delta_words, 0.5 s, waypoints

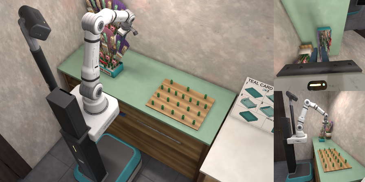R -164 1209 1448, -25 95 20, -60 1 -80, 13. Base. Camera 1566, -4 78 63, 100 5 0

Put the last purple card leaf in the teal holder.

R right 5 up 48 near 16 tipnear 1 tipright 1 B500500500
